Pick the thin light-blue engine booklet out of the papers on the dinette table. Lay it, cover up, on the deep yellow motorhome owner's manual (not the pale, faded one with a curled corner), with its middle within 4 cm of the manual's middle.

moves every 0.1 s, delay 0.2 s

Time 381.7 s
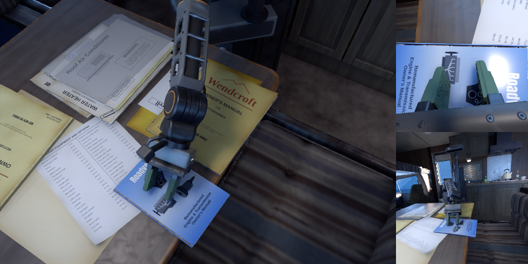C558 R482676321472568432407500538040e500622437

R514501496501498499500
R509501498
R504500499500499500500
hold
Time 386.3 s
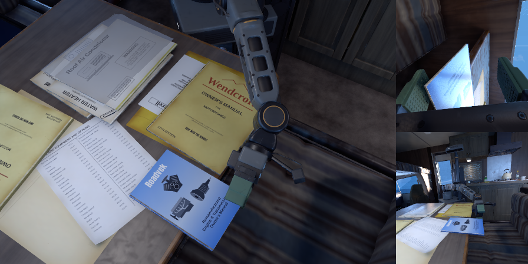C558 R522674315460534415485406469094e522634437

R499496499499500500460
R499495499498500501460
R500496499498500501460
R500497499499500501460
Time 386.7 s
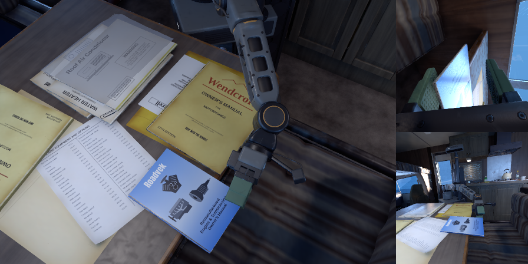C558 R521673314460533414486405470060e522635437

R500497500499500501465
R499497500
R499498500499500500500
R500497500
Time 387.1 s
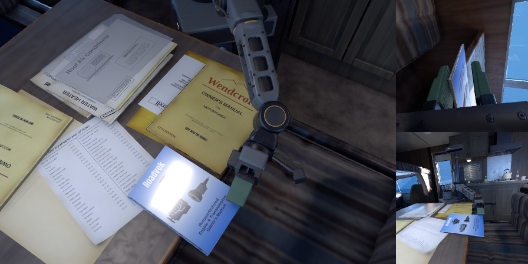C558 R521671314460530414488405473024e522635437

R501495501
R501490502
R502485504
R503482506
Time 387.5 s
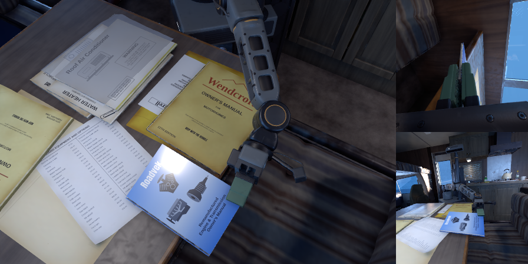C558 R521670314460529413487404473005e522634437

R502482506
R501485504
R501491502
hold
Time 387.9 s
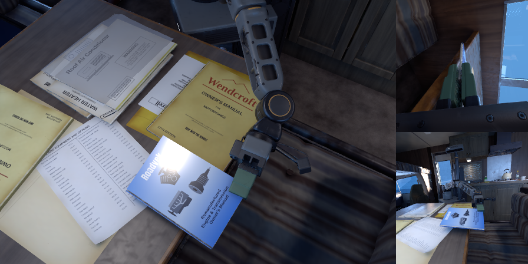C558 R522663316460529413487404473005e522626438

hold
hold
R501497508500499500500
R504495516500498500500
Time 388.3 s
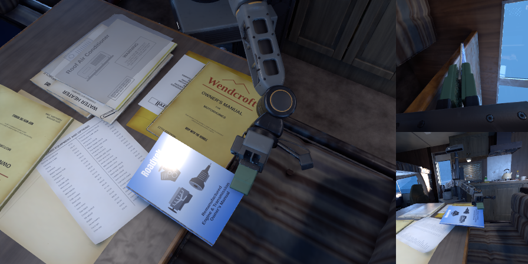C558 R522661316460530413487404473005e522624439

R506494525500497500500
R508496532500496500500
R509497538500495499500
R511499542500494499500
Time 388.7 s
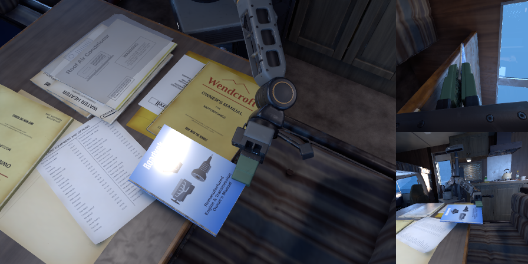C558 R524660322462530412488404473005e522613442

R510501543500494499500
R510501543500493499500
R511501543501493499500
R511502544501494499500
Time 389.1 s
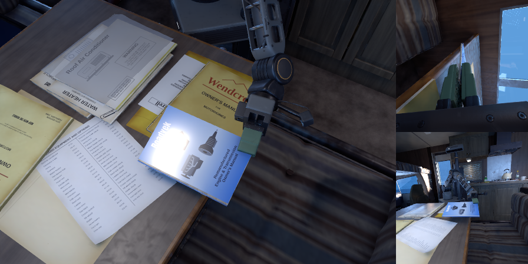C558 R527659340470530409489404473005e522597452

R510501542500494499500
R510502542500494499500
R509501539500494499500
R509502535500495500500
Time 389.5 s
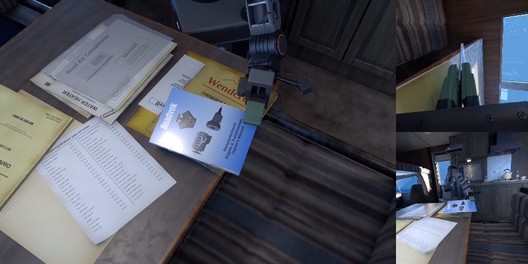C558 R532660358479530407490405471005e522586462

R507505528500496500500
R505508521
R504511517500499500500
R504513514
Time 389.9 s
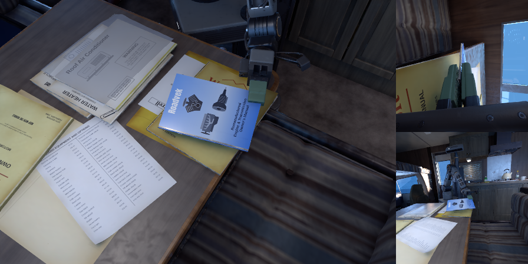C558 R535661373487530406491405470005e522580469

R502513512
R501511509
R501505506
R501502502
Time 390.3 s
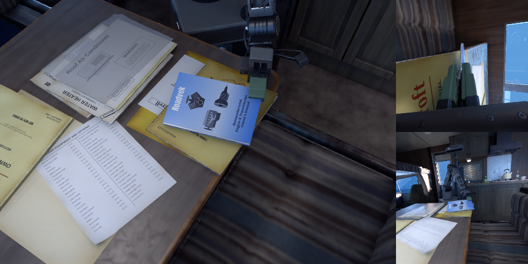C558 R536666379488531406491405470005e523580469

hold
hold
hold
R499500500500500500540
R500500500500500500540
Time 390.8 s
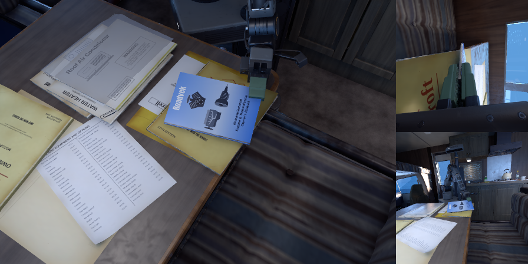C558 R536667380488531406491405470005e524581469

R500500500500500500540
R500500500500500500540
R500500500500500500540
R500500501500500501539
hold
R500500500500500500500
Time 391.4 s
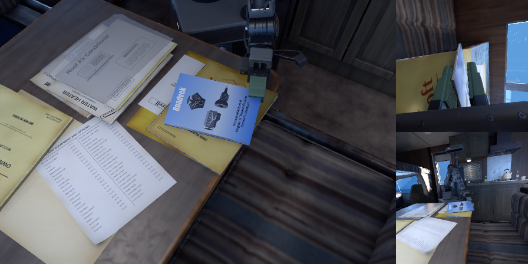C558 R536668380488531406491405470023e524581469

hold
hold
R500500501501500500500
R500500501503500500500
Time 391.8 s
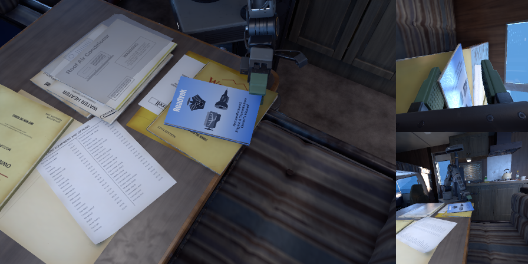C558 R536668380487531406491405470053e524581468

R500500501505500500500
R500500501506500500500
R500501501507499500500
R500501502508499500500
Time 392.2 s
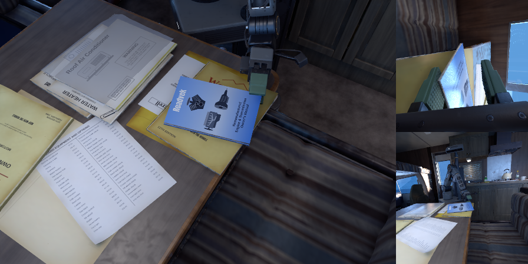C558 R536668381487534407492406466053e523580469

R500501503508500500500
R501500503507500499500
R501501503507500499500
R500501504507500500500
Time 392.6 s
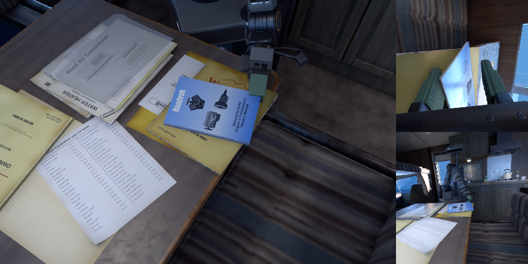C558 R536668381488544411492410456053e522578472

R501501506507499500500
R501501508507499500500
R502500512508500500500
R503497515508500500500
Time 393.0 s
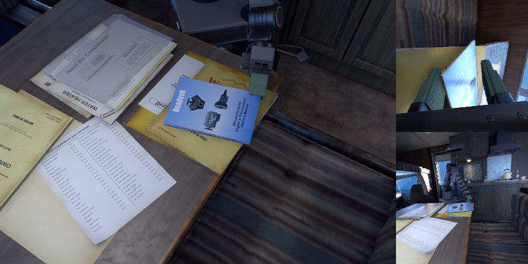C558 R537669383489553416492415448053e521576474

R503490516507500499500
R501480516508500499500
R501474514508500499500
R502474511506500499500
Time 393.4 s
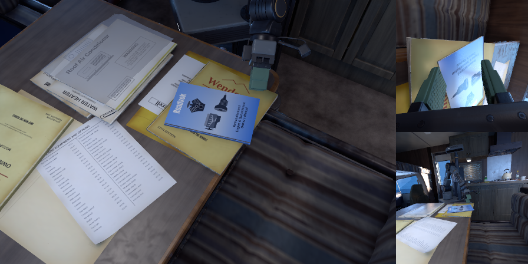C558 R538667389490562422492421439053e520573479

R501478509505500499500
R501480508505500500500
R501479509505500500500
R501478509505500500500
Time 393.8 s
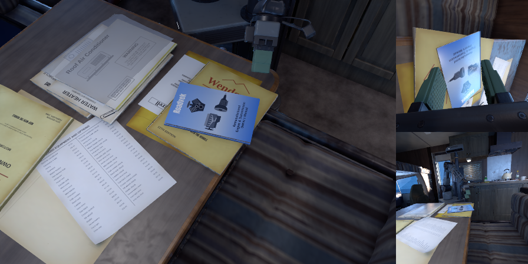C558 R539657394491569428491428432053e515568489

R501481508504500499500
R501490504
R500498501501500500500
hold
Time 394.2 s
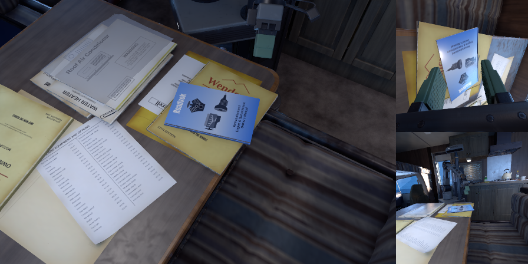C558 R539648398491574433491432427053e512566496

hold
hold
hold
hold
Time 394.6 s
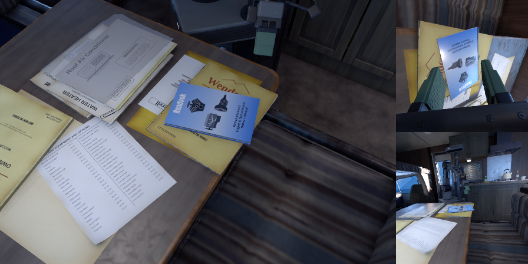C558 R539647398491574434491433426053e512566496

hold
hold
hold
hold
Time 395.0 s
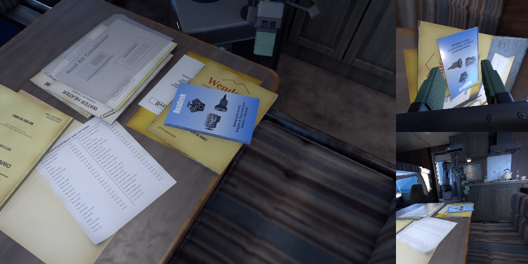C558 R539647398491574434491433426053e512566496

hold
hold
hold
hold
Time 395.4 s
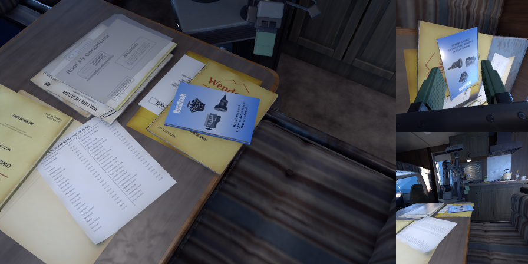C558 R539648398491574434491433426053e512566496

done
